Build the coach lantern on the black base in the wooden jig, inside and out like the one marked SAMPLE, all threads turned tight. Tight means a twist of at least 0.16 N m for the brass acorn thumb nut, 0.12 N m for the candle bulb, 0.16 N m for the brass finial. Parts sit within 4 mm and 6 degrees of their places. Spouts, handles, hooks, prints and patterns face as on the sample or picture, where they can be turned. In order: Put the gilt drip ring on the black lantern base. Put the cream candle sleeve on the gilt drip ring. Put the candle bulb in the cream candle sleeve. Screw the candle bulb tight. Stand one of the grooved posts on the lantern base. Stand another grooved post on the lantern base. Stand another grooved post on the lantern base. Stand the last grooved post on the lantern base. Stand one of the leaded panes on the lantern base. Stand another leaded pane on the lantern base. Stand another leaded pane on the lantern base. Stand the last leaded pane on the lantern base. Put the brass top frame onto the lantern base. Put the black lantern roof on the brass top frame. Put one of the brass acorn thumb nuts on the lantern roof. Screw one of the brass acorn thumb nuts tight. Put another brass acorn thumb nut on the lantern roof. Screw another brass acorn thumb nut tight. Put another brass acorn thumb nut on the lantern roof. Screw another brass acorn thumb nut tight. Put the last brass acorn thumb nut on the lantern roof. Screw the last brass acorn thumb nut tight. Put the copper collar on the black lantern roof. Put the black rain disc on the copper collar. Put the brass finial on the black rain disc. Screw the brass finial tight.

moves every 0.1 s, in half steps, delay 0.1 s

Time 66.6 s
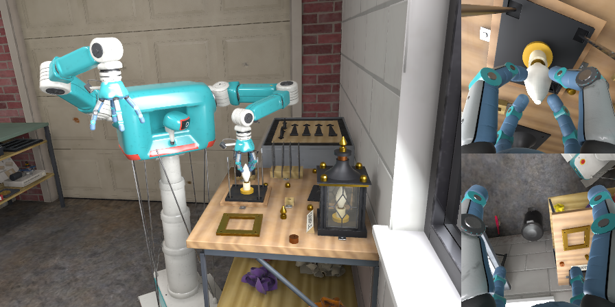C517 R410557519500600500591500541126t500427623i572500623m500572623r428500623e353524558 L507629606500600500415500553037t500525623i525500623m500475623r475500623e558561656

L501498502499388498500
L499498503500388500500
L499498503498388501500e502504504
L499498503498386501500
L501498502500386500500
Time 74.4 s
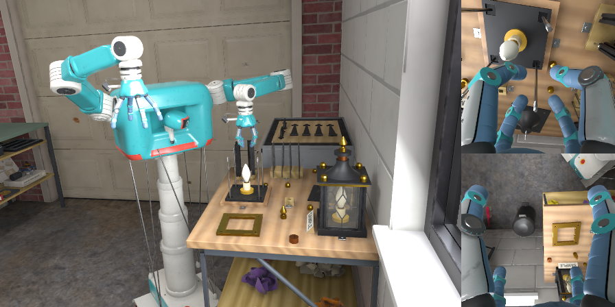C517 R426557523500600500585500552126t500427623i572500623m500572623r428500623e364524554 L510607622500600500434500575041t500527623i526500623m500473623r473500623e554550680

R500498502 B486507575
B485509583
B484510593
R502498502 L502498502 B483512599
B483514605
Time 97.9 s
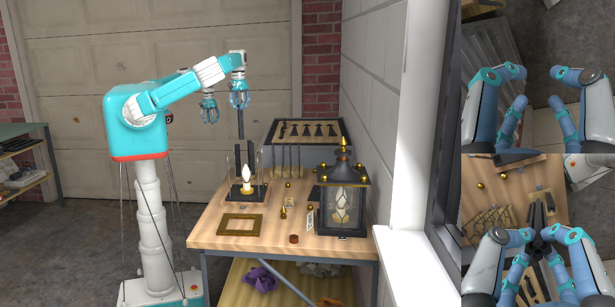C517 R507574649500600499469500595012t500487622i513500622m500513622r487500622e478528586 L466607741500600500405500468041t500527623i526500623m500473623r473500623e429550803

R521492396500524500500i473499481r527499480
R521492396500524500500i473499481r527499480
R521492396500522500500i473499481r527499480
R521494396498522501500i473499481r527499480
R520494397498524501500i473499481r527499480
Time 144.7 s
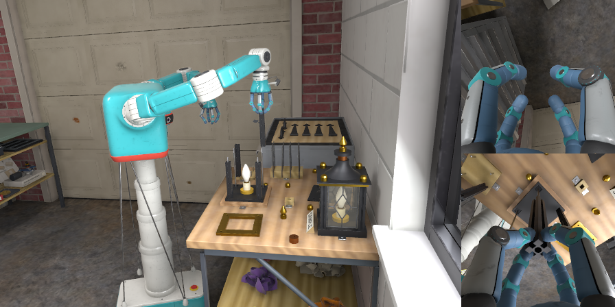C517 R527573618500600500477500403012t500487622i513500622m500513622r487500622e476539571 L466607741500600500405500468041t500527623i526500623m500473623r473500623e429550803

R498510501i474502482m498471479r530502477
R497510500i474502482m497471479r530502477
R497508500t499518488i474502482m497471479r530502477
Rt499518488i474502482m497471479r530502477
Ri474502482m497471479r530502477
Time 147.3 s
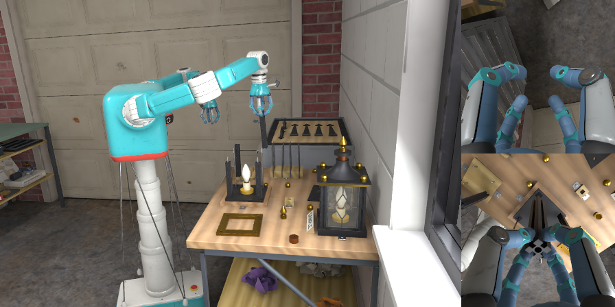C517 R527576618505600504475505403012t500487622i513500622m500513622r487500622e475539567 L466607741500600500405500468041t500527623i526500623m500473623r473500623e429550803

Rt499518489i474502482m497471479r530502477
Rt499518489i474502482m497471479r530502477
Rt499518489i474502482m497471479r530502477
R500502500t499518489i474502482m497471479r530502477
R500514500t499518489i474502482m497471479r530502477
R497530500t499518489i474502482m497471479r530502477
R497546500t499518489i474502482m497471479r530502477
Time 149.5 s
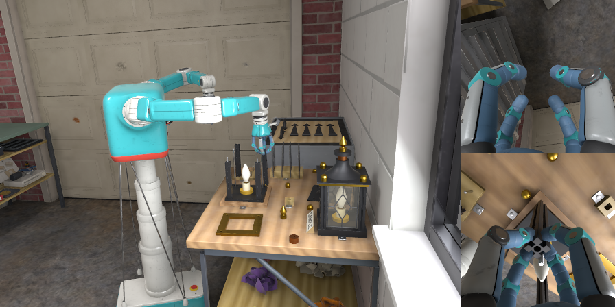C517 R528617619506600505476506403012t500486622i513500622m500512622r487500622e476558563 L466607741500600500405500468041t500527623i526500623m500473623r473500623e429550803

R496500491496508505500t499519488i474502482m497472480r530502477
R496500491498508504500t499519488i474502482m497472481r530502477
R496500491497496502500t499519488i474502482m497472481r530502477
R496498491497494502500t499519488i474502482m497472481r530502477
R496498491497506502500t499519488i474502482m497472480r530502477
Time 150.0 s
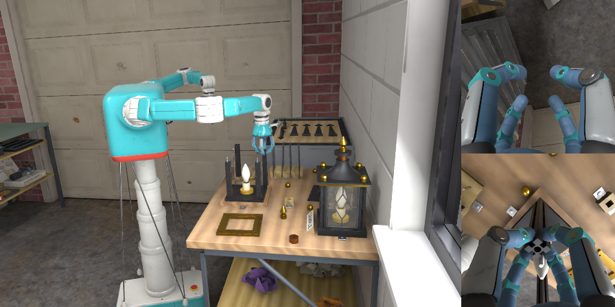C517 R528618619502600503476503403012t500486622i513500622m500512622r487500622e477558565 L466607741500600500405500468041t500527623i526500623m500473623r473500623e429550803

R496498491498508504500t499519488i474502482m497472480r530502477
R496498491498494504500t499519488i474502482m497472480r530502477
R496498491497492502500t499519488i474502482m497472480r530502477
R496498491497506502500t499519488i474502482m497472480r530502477
R494500489500510500500t499519488i474502482m497472480r530502477
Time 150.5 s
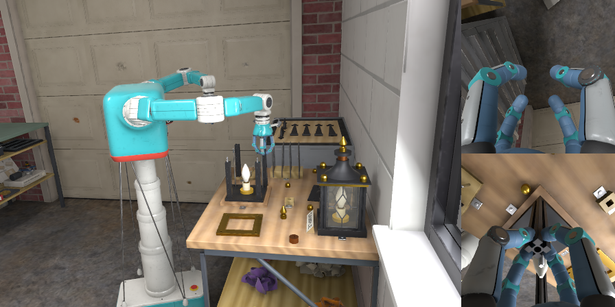C517 R528618619501600501476501403012t500486622i513500622m500512622r487500622e478558566 L466607741500600500405500468041t500527623i526500623m500473623r473500623e429550803

R494504489504502492500t499519488i474502482m497472480r530502477e488492481
R493504490506496491500t499519488i474502482m497472481r530502477e490496480
Rt499519488i474502482m497472481r530502477
Rt499519488i474502482m497472481r530502477
Rt499519488i474502482m497472481r530502477
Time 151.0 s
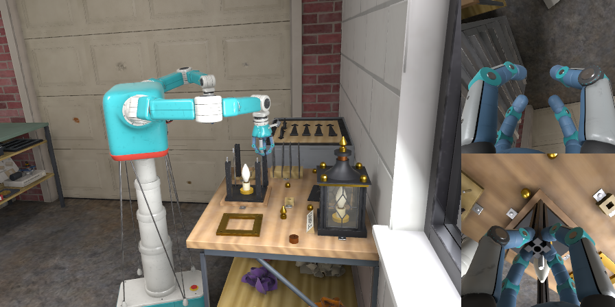C517 R528618619505600505474506404012t500486622i513500622m500512622r487500622e476557564 L466607741500600500405500468041t500527623i526500623m500473623r473500623e429549804

Rt499519488i474502482m497472481r530502477
Rt499519488i474502482m496472481r530502477
Rt499519488i474502482m496473481r530502477
Rt499519488i474502482m496473481r530502477
Rt499519488i474502482m496473481r530502477
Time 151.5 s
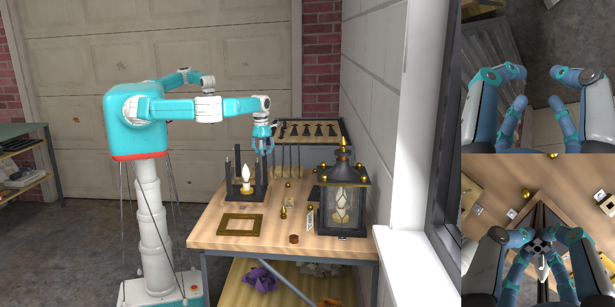C517 R528619619505600505474506404012t500486622i513500622m500512622r487500622e476558564 L466607741500600500405500468041t500527623i526500623m500473623r473500623e429550803

Rt499519488i474502482m496473481r530502477
Rt499519488i474502482m496473481r530502477
Rt499519488i474502482m496473481r530502477
Rt499519488i474502482m496473481r530502477
Rt499519488i474502482m496473481r530502477
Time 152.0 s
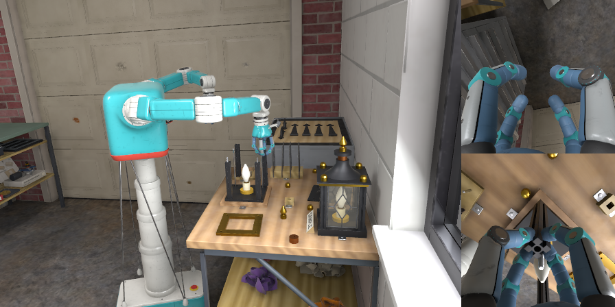C517 R528619619505600505474506403012t500486622i513500622m500512622r487500622e476558564 L466607741500600500405500468041t500527623i526500623m500473623r473500623e429550804

Rt499519488i474502482m496473481r530502477
Rt499519488i474502482m496473481r530502477
Rt499519488i474502482m496473481r530502477
Rt499519488i474502482m496473481r530502477
R496498491t499519488i474502482m496473481r530502477
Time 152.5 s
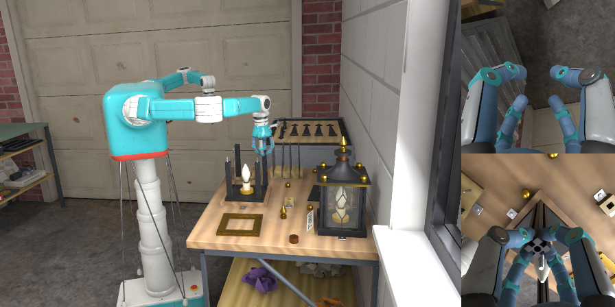C517 R528619619505600505474506403012t500486622i513500622m500512622r487500622e476558564 L466607741500600500405500468041t500527623i526500623m500473623r473500623e429550804

Rt499519488i474502482m496473481r530502477
Rt499519488i474502482m496473481r530502477
Rt499519488i474502482m496473481r530502477
Rt499519488i474502482m496473482r530502477
Rt499519488i474502482m496473482r530502477
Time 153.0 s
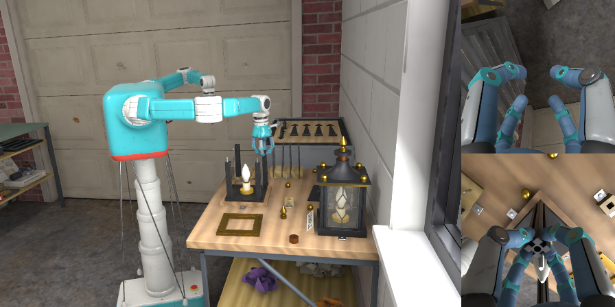C517 R528619619505600505474506403012t500486622i513500622m500512622r487500622e476558564 L466607741500600500405500468041t500527623i526500623m500473623r473500623e429550804

Rt499519488i474502482m496473482r530502477
Rt499519488i474502482m496473482r530502477
Rt499519488i474502482m496473482r530502477
Rt499519488i474502482m496473482r530502477
Rt499519488i474502482m496473482r530501477
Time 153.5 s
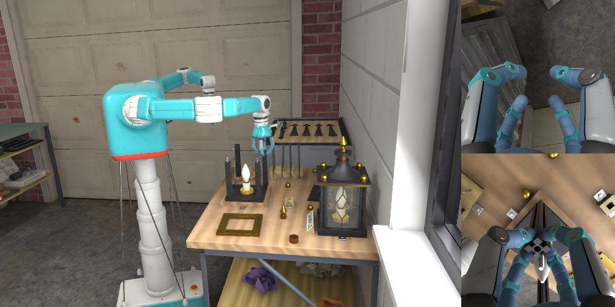C517 R528619619505600505474506403012t500486622i513500622m500512622r487500622e476558564 L466607741500600500405500468041t500527623i526500623m500473623r473500623e429550803

Rt499519488i474502482m496473482r530501477
Rt499519488i474502482m496473482r530501477
Rt499519488i474502482m496473482r530501477
Rt499519488i474502482m496473482r530501477
Rt499519488i474502482m496473482r530501477
Rt499519488i474501482m496473482r530501477
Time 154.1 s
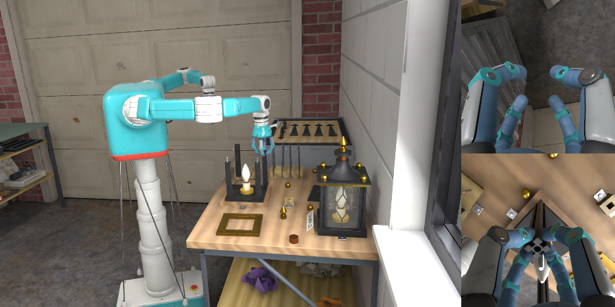C517 R528619619505600505474506403012t500486622i513500622m500512622r487500622e476558564 L466607741500600500405500468041t500527623i526500623m500473623r473500623e429550803

Rt499519488i474501482m496473482r530501477
Rt499519488i474501482m496473482r530501477
Rt499519488i474501482m496473482r530501477
Rt499520488i474501482m496473482r530501477
Rt499520488i474501482m496473482r530501477
Rt499520487i474501481m496473482r530501477
Rt499520487i474501482m496473482r530501477
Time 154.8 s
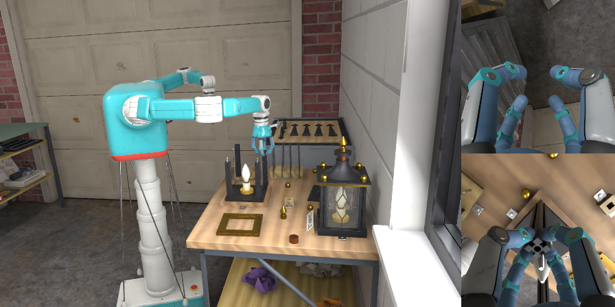C517 R528619619505600505474506403012t500487622i513500622m500512622r487500622e476558564 L466607741500600500405500468041t500527623i526500623m500473623r473500623e429550804

Rt499520487i474501482m496473482r530501477
Rt499520487i474501482m496473482r530501477
Rt499520487i474501482m496473482r530501477
Rt499520487i474501482m496473482r530501477
Rt499520487i474501482m496473482r530501477
Rt499520487i474501482m496473482r530501477
Rt499520487i474501482m496473482r530501477
Rt499520487i474501482m496473482r530501477
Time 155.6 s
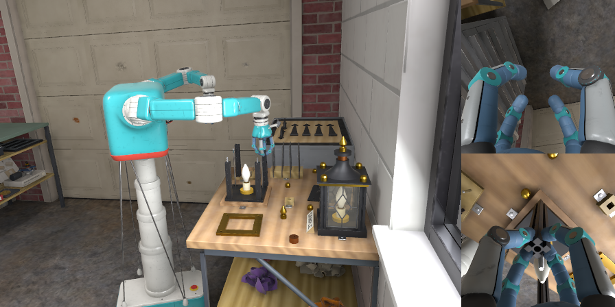C517 R528619619505600505474506403012t500487622i513500622m500512622r487500622e476558564 L466607741500600500405500468041t500527623i526500623m500473623r473500623e429550804

Rt499520487i474501482m496473482r530501477
Rt499520487i474501482m496473482r530501477
Rt499520487i474501482m496474482r530501477
Rt499520487i474501482m496474482r530501477
Rt499520487i474501482m496474482r530501477
Rt499520487i474501482m496474482r530501477
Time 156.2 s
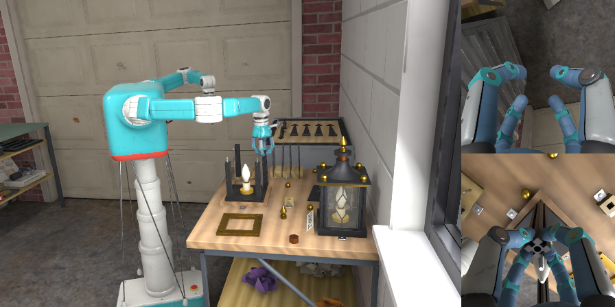C517 R528619619505600505474506403012t500487622i513500622m500512622r487500622e476558564 L466607741500600500405500468041t500527623i526500623m500473623r473500623e429550804

Rt499520487i474501482m496474482r530501477
Rt499520487i474501482m496474483r530501478
Rt499520487i474501482m496474483r530501478
Rt499520487i474501482m496474483r530501478
Rt499520487i474501482m496474483r530501478
Rt499520487i474501482m496474483r530501478
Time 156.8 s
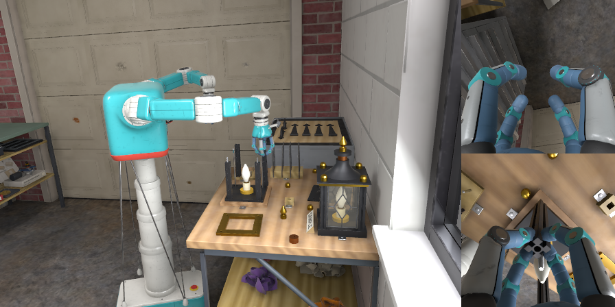C517 R528619619505600505474506403012t500487622i513500622m500512622r487500622e476558564 L466607741500600500405500468041t500527623i526500623m500473623r473500623e429550804

Rt499520487i474501482m496474483r530501478
Rt499520487i474501482m496474483r530501478
Rt499520487i474501482m496474483r530501477
Rt499520487i474501482m496474483r530501477
Rt499520487i474501482m496474483r530501477
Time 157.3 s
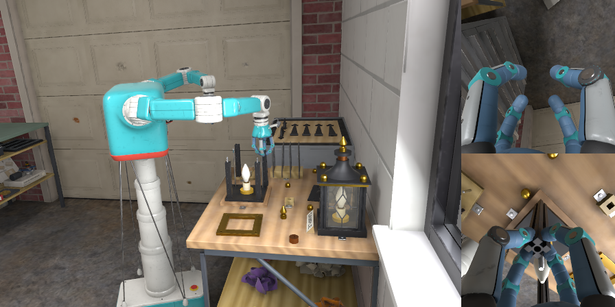C517 R528619619505600505474506403012t500487622i513500622m500512622r487500622e476558564 L466607741500600500405500468041t500527623i526500623m500473623r473500623e429550804

Rt499520487i474501482m496474483r530501477
Rt499520487i474501482m495474483r530501477
Rt499520487i474501482m495474483r530501478
Rt499520487i474501482m495474483r530501478
Rt499520487i474501482m495474483r530501478
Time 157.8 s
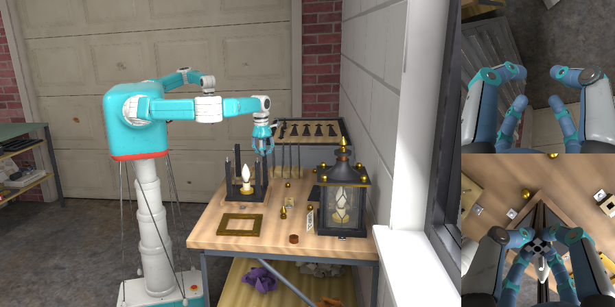C517 R528619619505600505474506403012t500487622i513500622m500512622r487500622e476558564 L466607741500600500405500468041t500527623i526500623m500473623r473500623e429550804

Rt499520487i474501482m495474483r530501477
Rt499520487i474501482m495474483r530501477
Rt499520487i474501482m495474483r530501478
Rt499520487i474501482m495474483r530501478
Rt499520486i474501482m495474483r530501477
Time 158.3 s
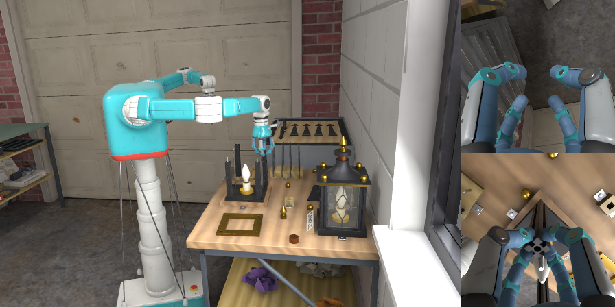C517 R528619619505600505474506403012t500487622i513500622m500512622r487500622e476558564 L466607741500600500405500468041t500527623i526500623m500473623r473500623e429550804

Rt499520486i474501482m495474483r530501477
R497496492t499520487i474501482m495474483r530501477
R500492500t499520487i474501482m495474483r530501477
R504486505t499520487i474501482m495474483r530501477
R506476508t499520487i474501482m495474483r530501478
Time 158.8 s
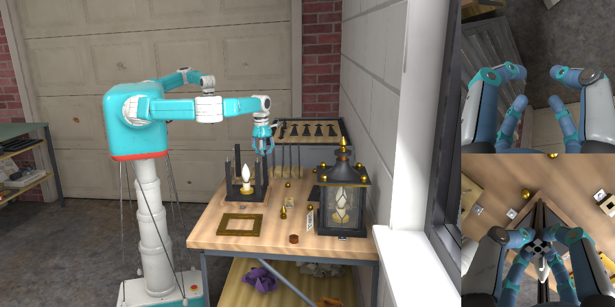C517 R528618619505600504474505404012t500487622i513500622m500513622r487500622e477558564 L466607741500600500405500468041t500527623i526500623m500473623r473500623e429550804

R506464508t499519487i474501482m495473482r530501477
R502444506t499519487i474501482m495473482r530501477
R500428503t499519487i474501482m495473482r530501477
R501416502497498500500t499519487i474501482m495473482r530501477
R500414503t499519487i474501482m495473482r530501477
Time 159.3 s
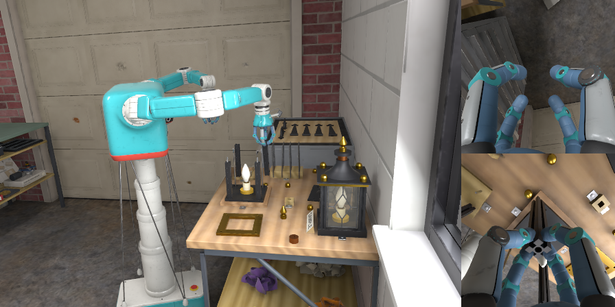C517 R530606621505600504474505403012t500487622i513500622m500513623r487500622e477553566 L466607741500600500405500468041t500527623i526500623m500473623r473500623e429550803

R500414503498498501500t499519488i474501482m495473482r530501478
R500416500500498503500t499519488i474501482m495473482r530501478
R501414502497498502500t499519488i474501482m495473482r530501478
R500416503497498502500t499519488i474501482m495473482r530501478
R500420503498498501500t499519488i474501482m495473482r530501478
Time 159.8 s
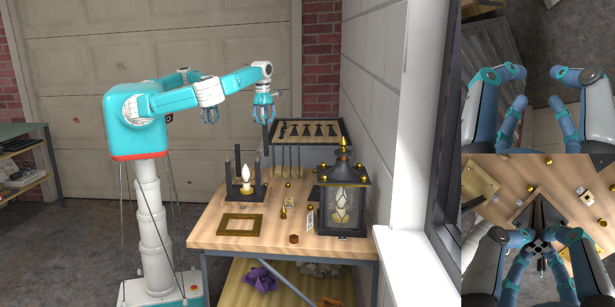C517 R530583621503600502476503403012t500487622i513500622m500513623r487500622e478544570 L466607741500600500405500468041t500527623i526500623m500473623r473500623e429550803

R496432498498498501500t499519488i474501482m495473482r530501478
R485454487497498502500t499519488i474501482m495473482r530501477
R476476478t499519488i474501482m495473482r530501477
R476490478498498501500t499519488i474501482m495473482r530501477
R482496483498498501500t499519487i474502482m495473481r530501477
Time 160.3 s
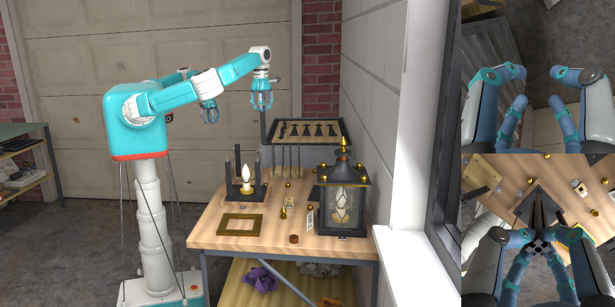C517 R527571619501600501478501402012t500487622i513500622m500513623r487500622e477537572 L466607741500600500405500468041t500527623i526500623m500473623r473500623e429550803

R490496490t499519487i474502482m495473481r530501477
Rt499519488i474502482m495473482r530501477
R497498500t499519488i474502482m495473482r530501478
Rt499519488i474502482m495473482r530502478
R497500500t499519488i474502482m495473481r530502477
R497508500t499519488i474502482m495473481r530502477
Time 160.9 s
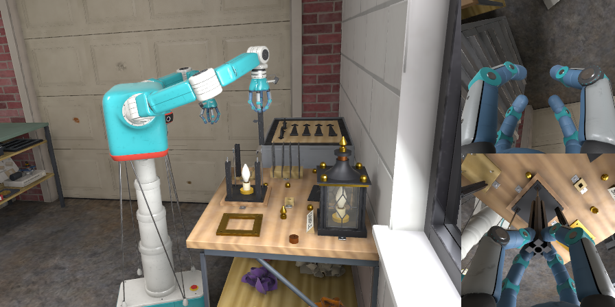C517 R526571617501600500479500402012t500487622i513500622m500513623r487500622e475537569 L466607741500600500405500468041t500527623i526500623m500473623r473500623e429550803

R496514498t499519488i474502482m495473481r530502477
R496514498t499519488i474502482m495473481r530502477
R496512498t499519488i474502482m495473481r530502477
R497510500t499519488i475502482m495473481r530502477
R497510500t499519488i475502482m495473481r530502477
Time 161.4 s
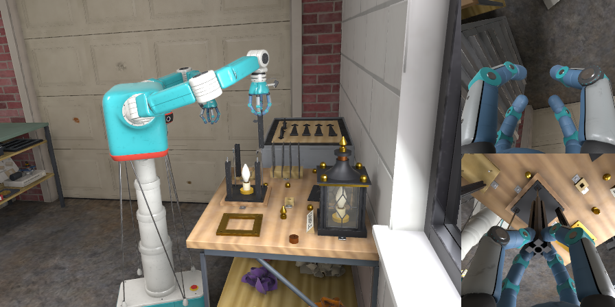C517 R525575617501600500478500402012t500487622i513500622m500513623r487500622e475539568 L466607741500600500405500468041t500527623i526500623m500473623r473500623e429550803

R497510500t499519488i475502482m495473481r530502477
R497508500t499519488i475502482m495473481r530502477
Rt499519488i475502482m495473481r530502477
Rt499519488i475502482m495473481r530502477
Rt499519488i475502482m495473481r530502477
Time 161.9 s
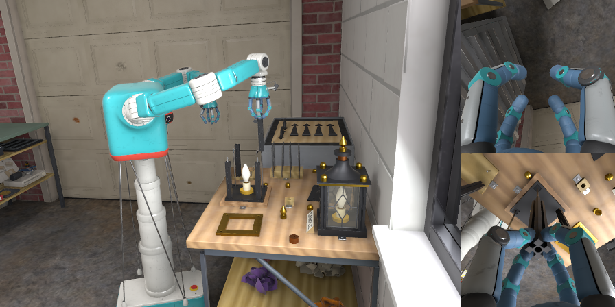C517 R525578617501600500478500402012t500487622i513500622m500513623r487500622e475540567 L466607741500600500405500468041t500527623i526500623m500473623r473500623e429550803

Rt499519488i475502482m495473481r530502477
R498500501t499518488i475502482m495473481r530502477
R498512501501500502500t499518488i475502482m495473481r530502477
R498526501500500503500t499518488i475502483m495473481r530502477
R500540500t499518488i475502483m495473481r530502477
R501554502498500501500t499518488i475502483m495472481r530502477
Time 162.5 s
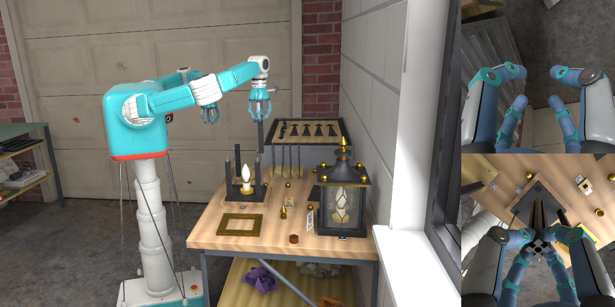C517 R525581617500600500478500402012t500487622i513500622m500513623r487500622e476542567 L466607741500600500405500468041t500527623i526500623m500473623r473500623e429550803

R500562500t499518488i475502483m495472481r530502477
R499566498t499518488i475502483m495472481r530502477e502526493
R499566498t499518488i475502483m495472481r530502477e498522491
R497566500t499518488i475502483m495472481r530502477
R497566500t499518489i475502483m495472481r530502478
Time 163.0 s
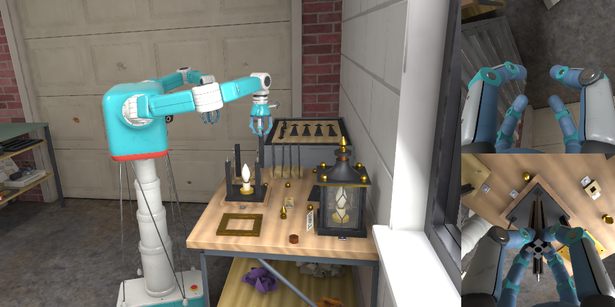C517 R526598617499600499479499402012t500487622i513500622m500513623r487500622e476548566 L466607741500600500405500468041t500527623i526500623m500473623r473500623e429550803

R498562501t499518489i475502483m495472481r530502478
R498556501t499518489i475502483m495472481r530502478
R498546501502500499500t499518488i475502483m495472481r530502477
R498534501503500498500t499518488i475502483m495472481r530502477
R498524501504500495500t499518488i475502483m495472480r530502477
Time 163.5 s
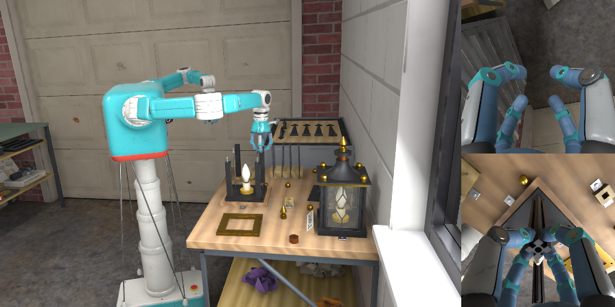C517 R526615617499600499478499402012t500487622i513500622m500513623r487500622e477556565 L466607741500600500405500468041t500527623i526500623m500473623r473500623e429550803

R498514501t499518488i475502483m495472480r530502477
R498508501500498500500t499518489i475502483m495472481r530502477
R498502501496494505500t499518489i475502483m495472481r530502478
R500502500496496508500t499518489i475502483m495472481r530502478
R500502500495506506500t499518489i475502483m495472481r530502478
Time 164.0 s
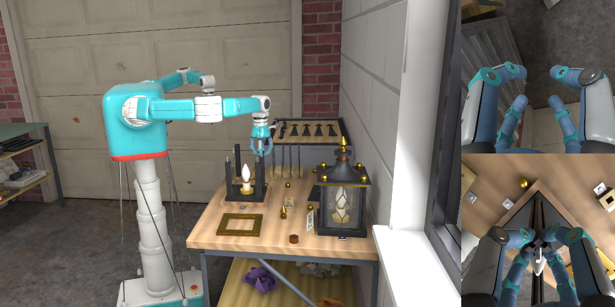C517 R526619617500600500480500402012t500487622i513500622m500513623r487500622e477558565 L466607741500600500405500468041t500527623i526500623m500473623r473500623e429550804

R498502501498510504500t499518489i475502484m495472481r530502478
R498502501500498503500t499518489i475502484m495472481r530502478
R500498500498490501500t499518488i475502483m495472480r530502477
R498496501498502501500t499518489i475503483m495472480r530502477
R498496501498510501500t499518489i475503483m495472480r530502477
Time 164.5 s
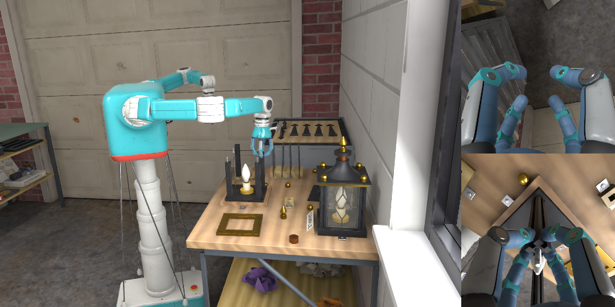C517 R526620617496600498481497402012t500487622i513500622m500513623r487500622e478558567 L466607741500600500405500468041t500527623i526500623m500473623r473500623e429550803

R498496501498500501500t499518489i475503483m495472480r530502477
R498494501500490503500t499518489i475503483m495472480r530502477
R498496501500500503500t499518489i475503483m495472480r530502477
R498496501500510500500t499518489i475503483m495472480r530502477
R497500500502506493500t499518489i475503483m495472480r530502477
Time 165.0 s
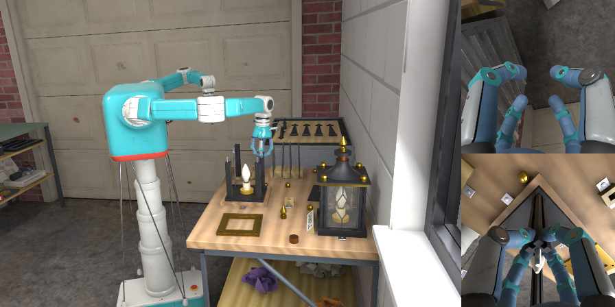C517 R526620617494600497479496402012t500487622i513500622m500513623r487500622e479558568 L466607741500600500405500468041t500527623i526500623m500473623r473500623e429550803

R497502500506496491500t499518489i475503483m495472480r530502477
Rt499518489i475503483m495472480r530502477
Rt499518489i475503483m495472480r530503477
Rt499518489i475503483m495472480r530503477
Rt499518489i476503483m495472480r530503477
R498498501t499512494i483502491m498480489r521502487
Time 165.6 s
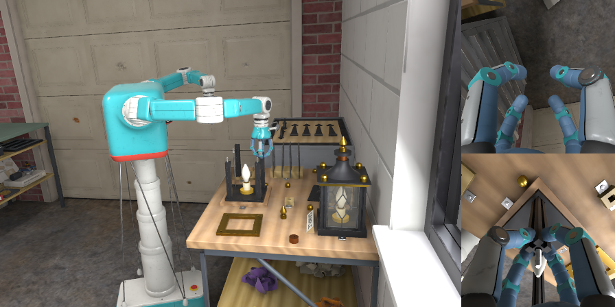C517 R526620617498600499478499402013t500487622i513500622m500513623r487500622e477558565 L466607741500600500405500468041t500527623i526500623m500473623r473500623e429550803

Rt500503499i496501498m499495498r506501498
Rt500499500i501500500m500501500r499500500
Rt500498500i502500500m500502500r498500500
Rt500497499i503500499m500503499r497500499
Rt500495500i505500500m500506500r494500500
Rt500494501i506500501m500508500r492500500
Ri505500501m500506500r494500500
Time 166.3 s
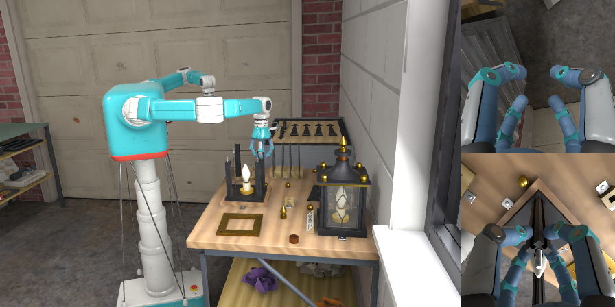C517 R526621617498600499479499402023t500482622i518500622m500518623r482500623e477559566 L466607741500600500405500468041t500527623i526500623m500473623r473500623e429550803

Rm500503500r497500500
Rt500498500
R499492498i501500500
R499480498
R497464500502498499500
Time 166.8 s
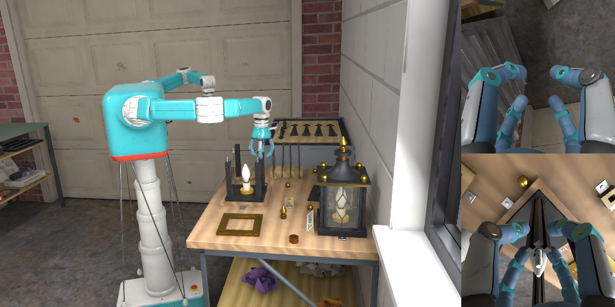C517 R526620617498600499479499402032t500478623i522500623m500523623r478500623e477558566 L466607741500600500405500468041t500527623i526500623m500473623r473500623e429550803

R497454502502492499500
R495450506500484500500
R489454516500474500500
R482464526500466500500
R477478535500462500500
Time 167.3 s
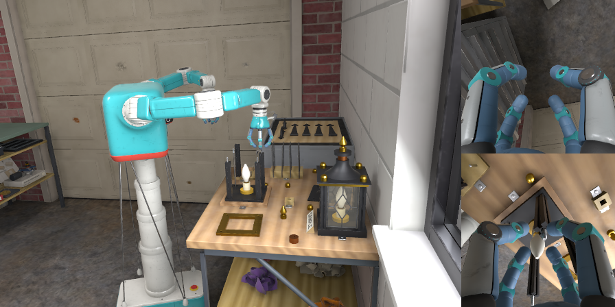C517 R524609619499600500493499400032t500477623i522500623m500523623r478500623e477554566 L466607741500600500405500468041t500527623i526500623m500473623r473500623e429550803

R473488541500462500500
R474498542500462500500
R474502542502462499500
R474504542502464499500
R473506543500464500500
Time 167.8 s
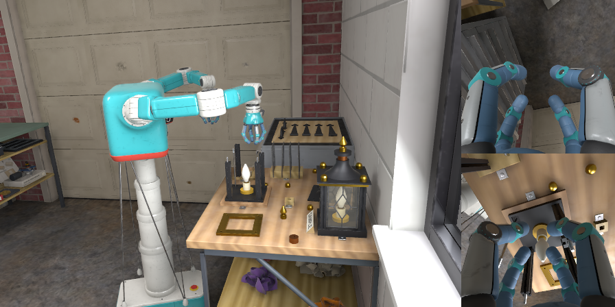C517 R518608631499600500528500404032t500477623i522500623m500523623r478500623e479553570 L466607741500600500405500468041t500527623i526500623m500473623r473500623e429550803

R473506543500464500500
R473504541500462500500
R473504541502462499500
R473504543502464499500
R474504542500464500500
